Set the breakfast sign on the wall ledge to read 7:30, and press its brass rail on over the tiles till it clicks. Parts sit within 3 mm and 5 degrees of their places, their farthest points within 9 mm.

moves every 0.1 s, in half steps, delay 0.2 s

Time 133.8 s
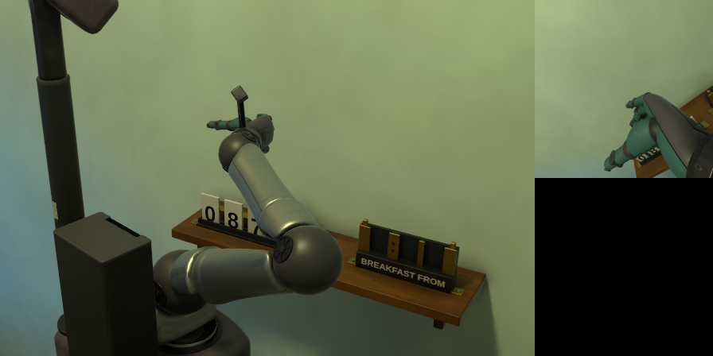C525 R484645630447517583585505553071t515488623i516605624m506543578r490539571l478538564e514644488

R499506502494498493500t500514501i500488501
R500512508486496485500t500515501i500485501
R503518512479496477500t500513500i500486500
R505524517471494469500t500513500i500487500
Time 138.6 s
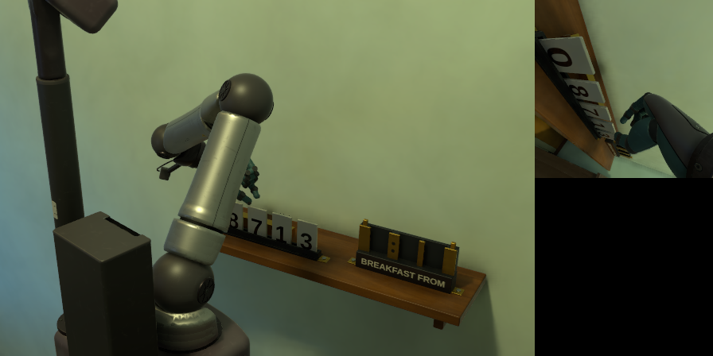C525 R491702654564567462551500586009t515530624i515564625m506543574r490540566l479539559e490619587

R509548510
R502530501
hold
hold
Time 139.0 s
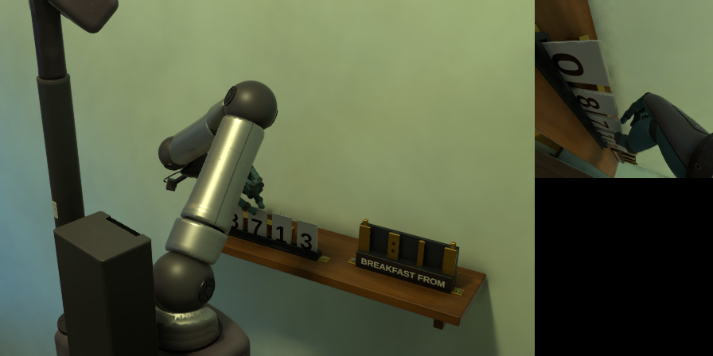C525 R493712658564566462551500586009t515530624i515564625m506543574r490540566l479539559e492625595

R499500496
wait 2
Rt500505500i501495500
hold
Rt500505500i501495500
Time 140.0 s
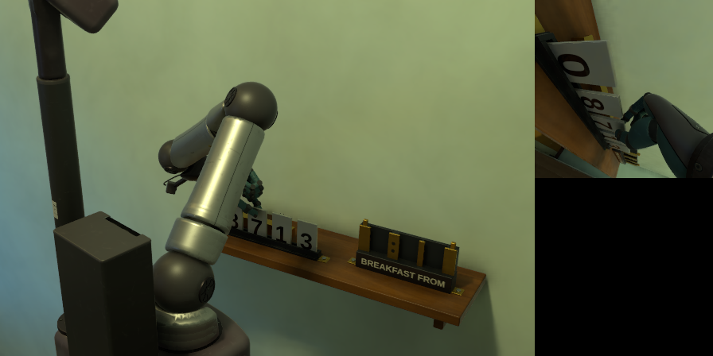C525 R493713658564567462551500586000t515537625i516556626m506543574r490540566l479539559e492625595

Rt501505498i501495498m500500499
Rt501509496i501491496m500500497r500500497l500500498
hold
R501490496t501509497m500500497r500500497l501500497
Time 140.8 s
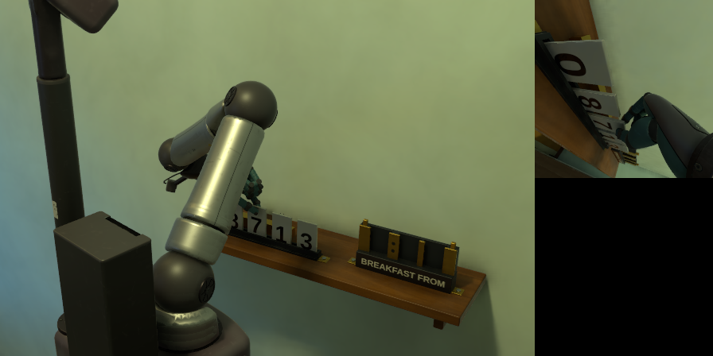C525 R493709658564567462551500586000t515538624i516554625m506544569r490540561l479540555e492624593

R503380495
R520374488e493454429
R545386475502500499500m500500497r500501498l500501498
R578414460
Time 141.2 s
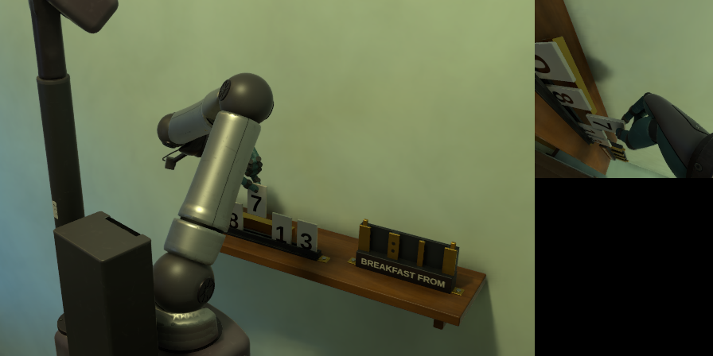C525 R493691658564567462550500586000t515538624i516554625m506544567r490540559l479540553e489616583

R604450447504500499500
R616478441503500497500m500501498r499501499l500501499
R624494437505500496500
R624498439
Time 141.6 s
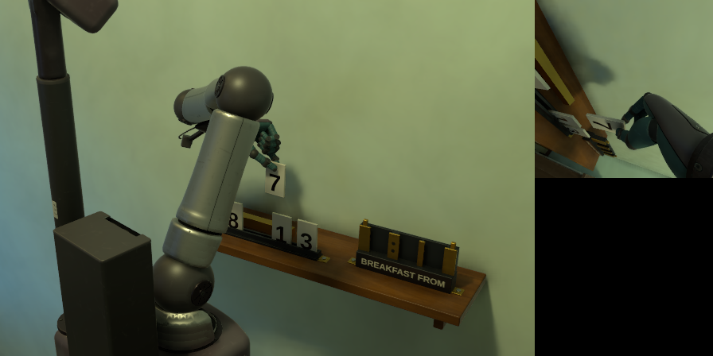C525 R506680652565567463550499586000t515538624i516554625m506544564r490541557l479541551e489611571

R624498437505500496500r500501499
R624498437
R626498436505500496500
R626498436
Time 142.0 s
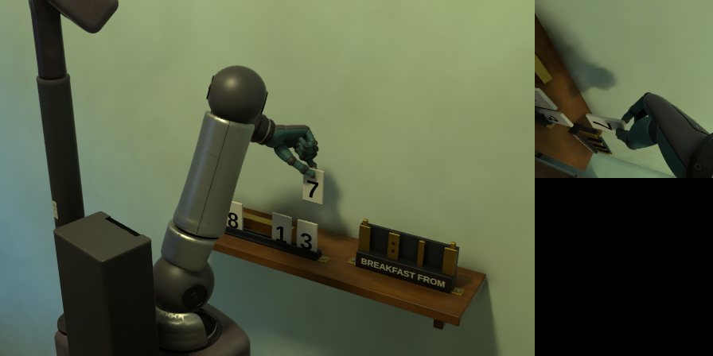C525 R530680641566567465550495586000t515538624i516554625m506545563r490542556l478541551e486605554

R626500436506500498500
R616502441e504500470
R604510447503500497500
R576520460
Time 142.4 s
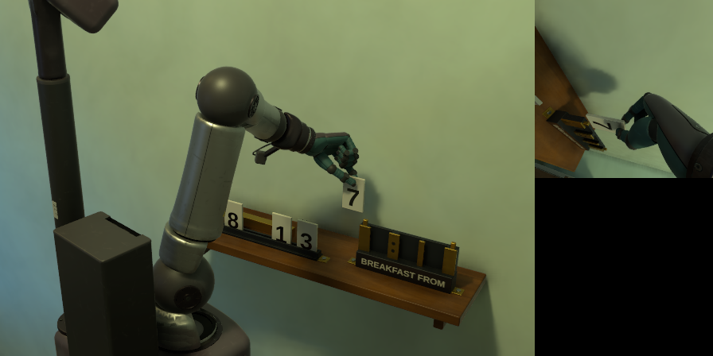C525 R552680631566567466551493586000t515538624i516554625m506545563r490542556l478541551e483604548

R543530476
R516528489502500499500
R503518495
hold
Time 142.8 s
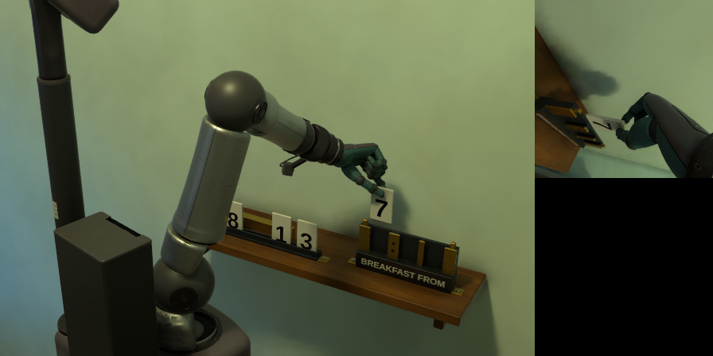C525 R562684626567566467550492586000t515538624i516554625m506545563r490542556l478541551e487605546

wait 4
R498498499
hold
hold
R498500499
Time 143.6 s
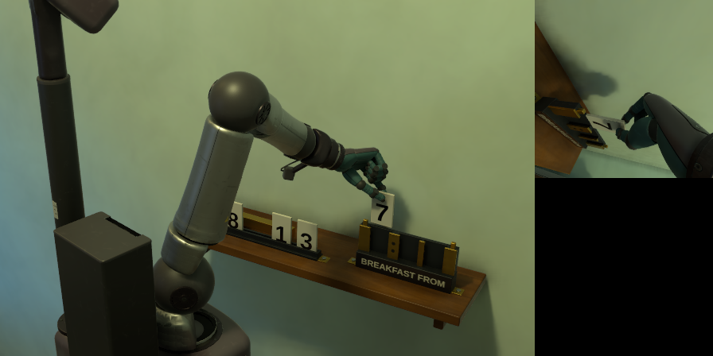C525 R562686626567567467551491586000t515538624i516554625m506545563r490542556l478541551e488605547

R500502500498500501500
R500504500496498501500
R500504500496498501500
R500504500496498501500
R500504500496498501500
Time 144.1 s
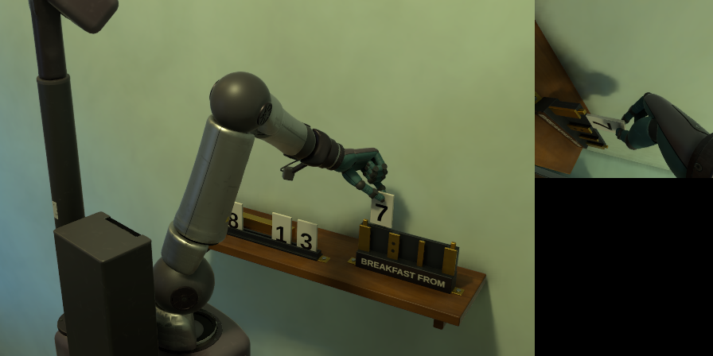C525 R562686626567567467550492586000t515538624i516554625m506545563r490542556l478541551e489606547

R500506500496498501500
R499508498496498501500
R499510498
R499510498498500501500
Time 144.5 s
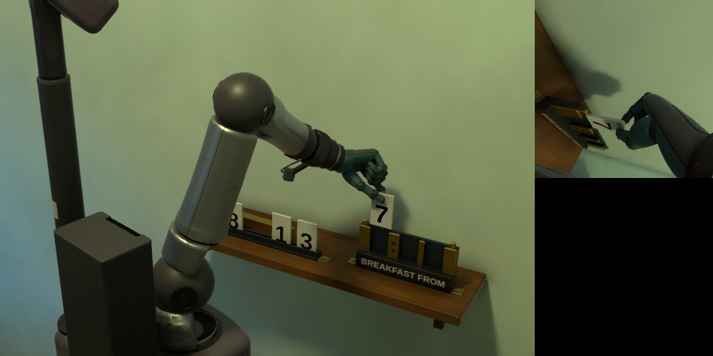C525 R562687627567566466549495587000t515538624i516554625m506545563r490542556l478541551e490606548

R499512498
R499512496
R499512496
R499512496
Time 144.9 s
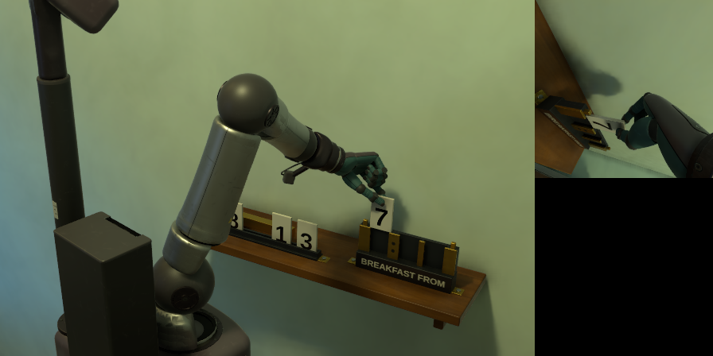C525 R562689627567566465549496587000t515538624i516554625m506545563r490542556l478541551e492607548

R499512498
R499514498
R498514499
R498514499
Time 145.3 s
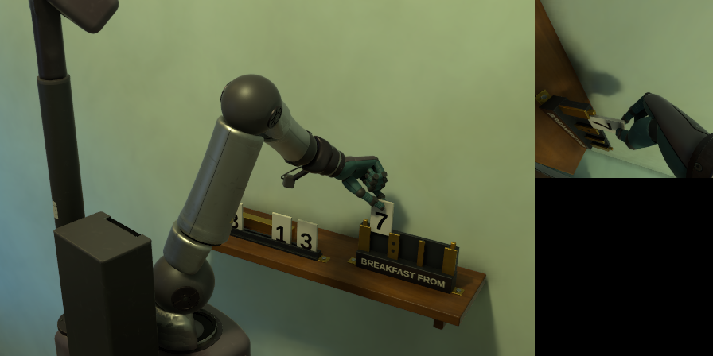C525 R562692627567566465549496587000t515538624i516554625m506545563r490542556l478541551e494607549

R498512499
R499512498
R499512496
R499514496
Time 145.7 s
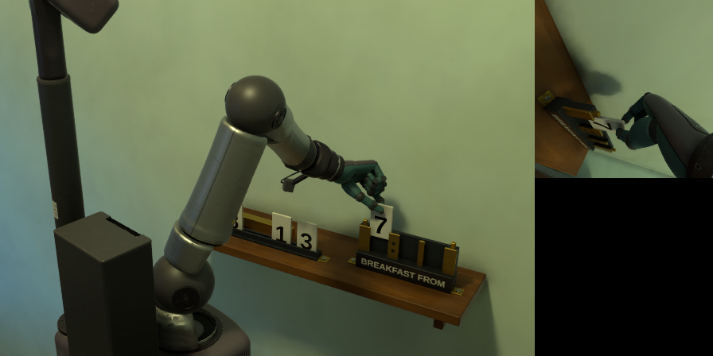C525 R562694627567566465549496587000t515538624i516554625m506545563r490542556l478541551e495608550

R499514496
R499512498
R499512498
R499512498
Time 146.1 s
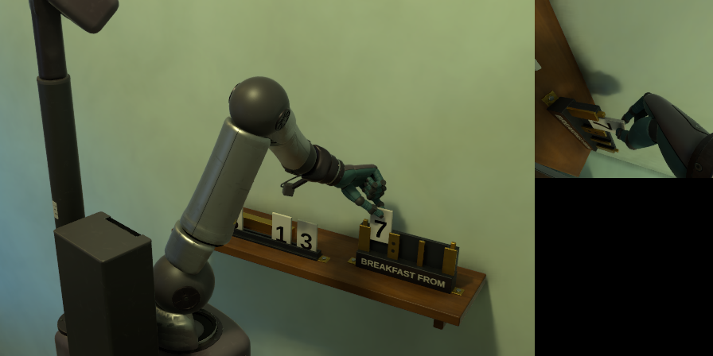C525 R562696627567566465549496587000t515538624i516554625m506545563r490542556l478541551e496609550

R499514498
R499514498
R499512498
R499512498
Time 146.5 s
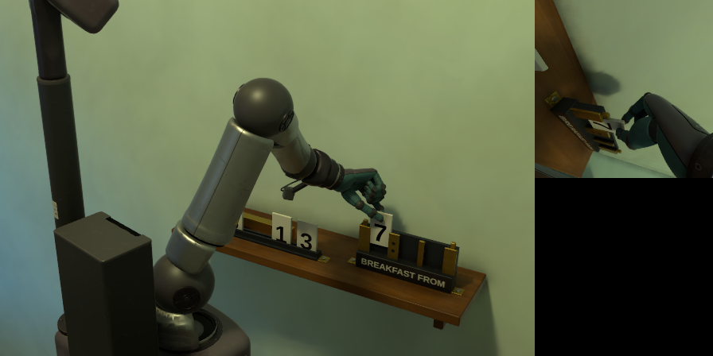C525 R562699627567566465549496587000t515538624i516554625m506545563r490542556l478541551e498609551

R499512496
R499514496
R499514496
R499512498
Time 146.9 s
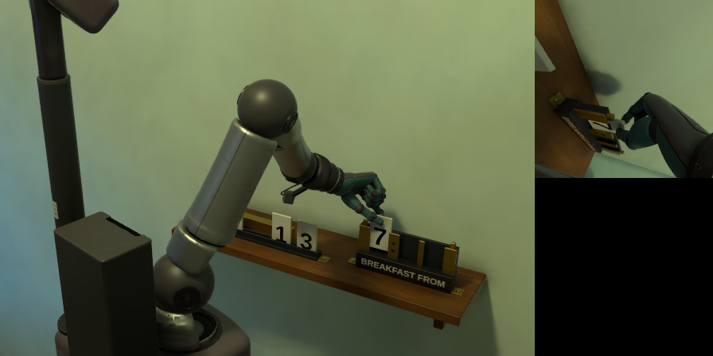C525 R562702627567566465549496587000t515538624i516554625m506545563r490542556l478541551e500611552

R499510498
hold
hold
hold
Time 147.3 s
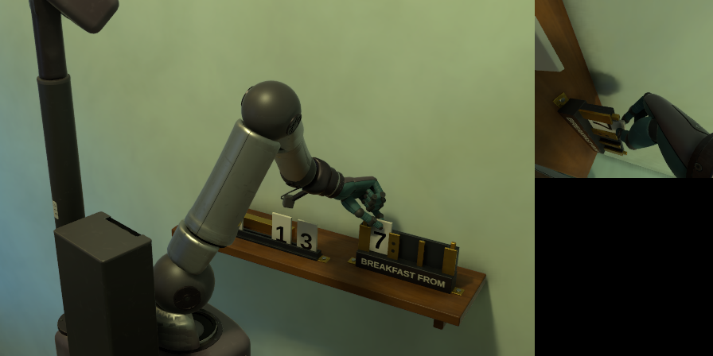C525 R562704627567566465549496587000t515538624i516554625m506545563r490542556l478541551e501611553

Rt501506498i501494498r500501500
Rt500502499i500498499r500501500
Rt500499500i500501500r500499500
Rt500497500i500503500r500499500
Rt500495500i499505500
Rt500492500i499509500m500498503r500499504l500500503
Rt500495500i499507500m500497505l500499503
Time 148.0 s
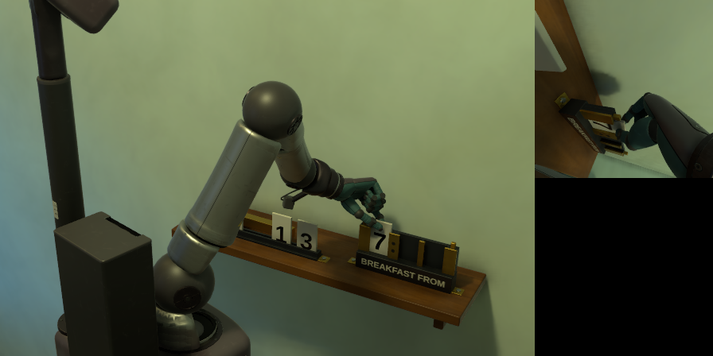C525 R562704627567566465549496587000t515536624i516557625m506545563r490542556l478541551e501611553

Rm500500506r500499507l501498506
R499496498m500500504l500499504
R499484498r500500504l500500503
R494470500m500500502l500500502
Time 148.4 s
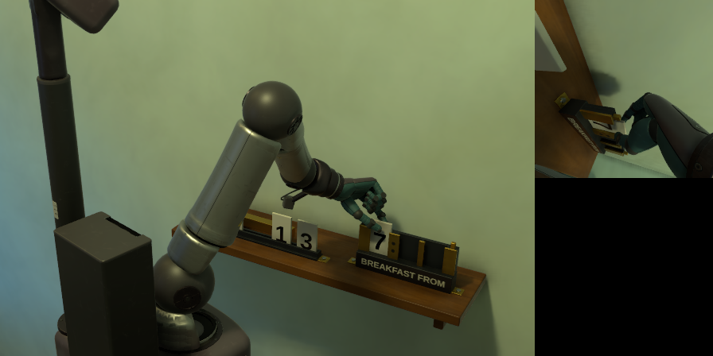C525 R562704627567566465549496587009t515530624i515564625m506543568r490541562l479540556e501611553

R473460507m500500502r500500502
R445460517499500502500m500500502e468486496
R415472530m500500502l500500501e475490509
R394488537499502502500m500500502
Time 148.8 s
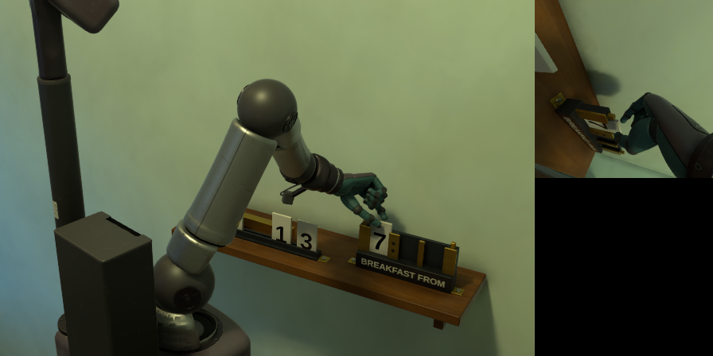C525 R560699628567566465549496587009t515530624i515565625m506543571r490541565l478540558e497609552

R383506541499502502500m500500502
R379518542499502502500m500501502l501499501
R382530539497502503500
R390542537
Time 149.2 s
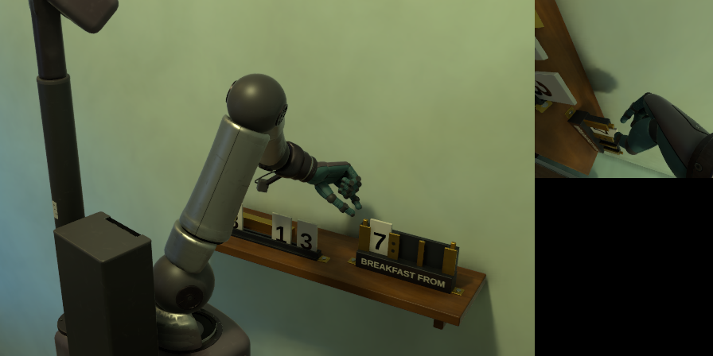C525 R545697633566567465550497587009t515530624i515565625m507543573r490541566l478540559e495609555

R412552528499502502500
R439558519
R467552509
R486544502501500502500
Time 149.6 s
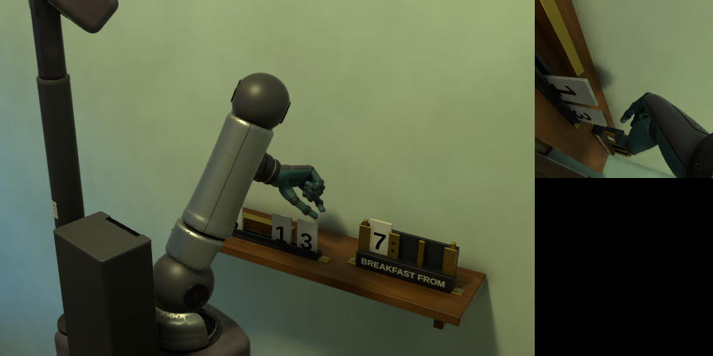C525 R525705640564567463550499586009t515530624i515565625m507544574r490540566l479539560e498614569

R496526499
hold
hold
hold
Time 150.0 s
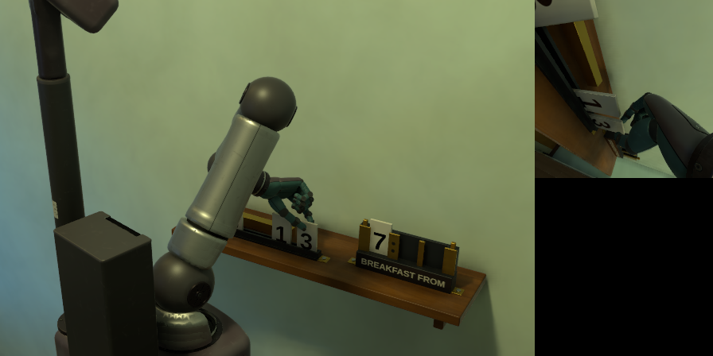C525 R522712642564568463551500586009t515530624i515565625m507544574r490540566l479539560e500616574

Rt500503500i500496500
hold
Rt500503500i501495500
Rt500503500i501495500
Ri501495500
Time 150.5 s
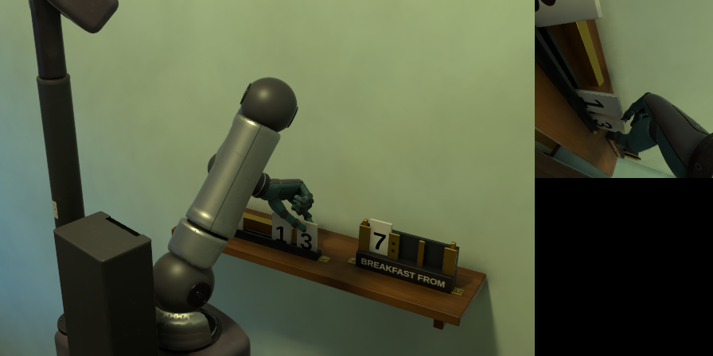C525 R522713642564568463550500586005t515532624i515561625m507544574r490540566l479539560e500616574

Rt499503500i500495500
Ri500495500
Rt500503500i500495500
Rt500501501
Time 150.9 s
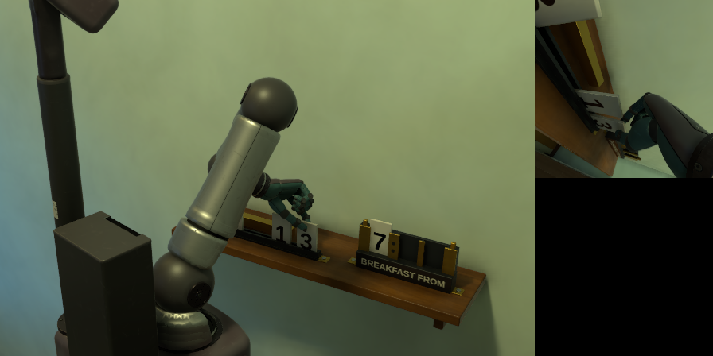C525 R522713642564568463551500586000t515535624i516556626m507544574r490540566l479539560e500616574

Rt501503499i501496498l500500499
Rt501508497i501492496m500500497r500500497l500500498
Rt501509497l501500497
R501496496i501492497m500500497r500500497
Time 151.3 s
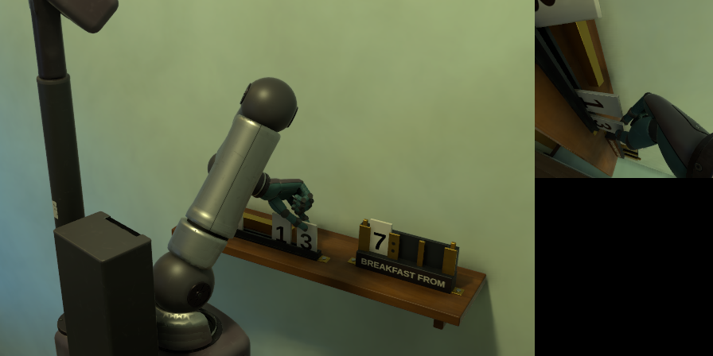C525 R522712642564568463550500586000t515535625i516553626m507544574r490540566l479539560e500616574

R501484496m500500497r500500497l501501497
R501468496m500500497r500500497
R499442498m500500497r500500497l500500498e482478465
R499420498m500500497r500500497l500500498e473472454
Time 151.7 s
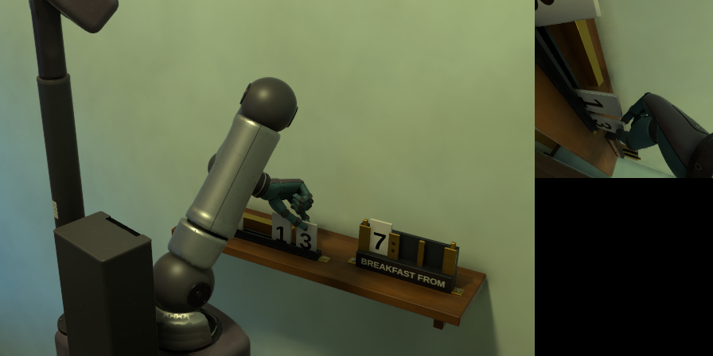C525 R522711641564568463550500586000t515536624i516553625m507544570r490540562l479539556e499615572

R499396498
R505382495t501508498m500500497r500501497l500501498
R525382485
R551394474501500498500m500500497l500501498
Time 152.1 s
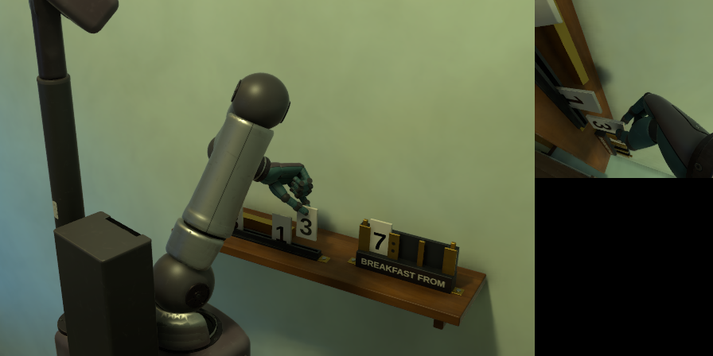C525 R522700642564568463550500586000t515536624i516553625m507544567r491540559l479540554e496611566

R583426461m500501498r499501499
R603458451503500497500
R616482445505500496500
R621494444r500502499l500501500
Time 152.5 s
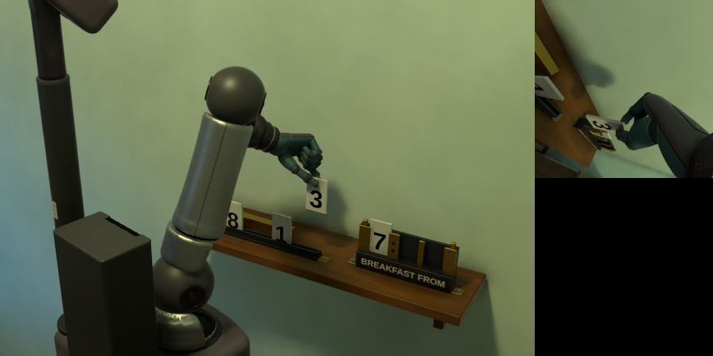C525 R531681637564567463550499586000t515537624i516553625m507545563r490542557l479541551e484604551

R621498444505500496500
R621500442505500496500
R621500442505500496500e517504479
R619500442505500496500e528506480
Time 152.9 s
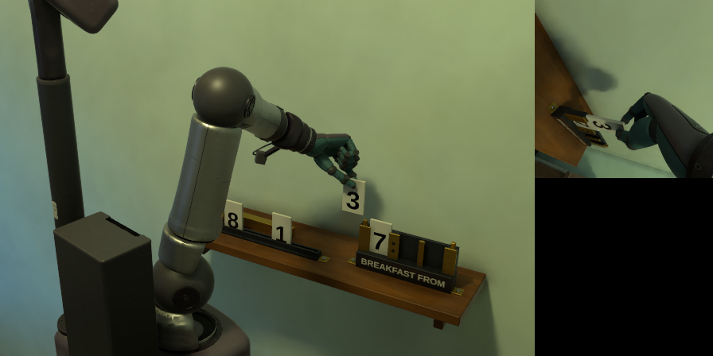C525 R549680630565567465551496586000t515537624i516553625m507545563r490543556l478542551e482604547

R607508450506500498500
R586516460506500498500
R553526473
R525530485
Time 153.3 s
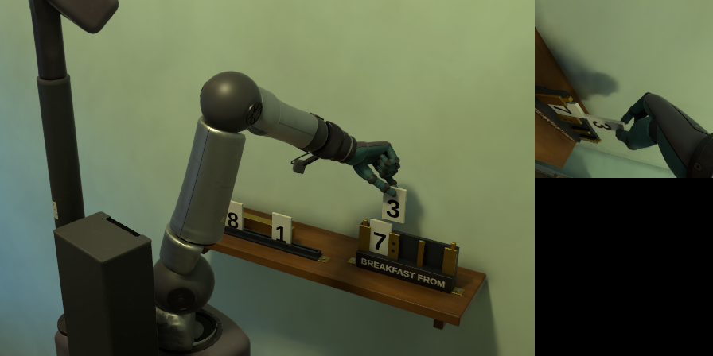C525 R571681620566567467551493586000t515537624i516553625m507545563r490543556l478542551e487605543

R507522494
R499512498499500498500
hold
hold
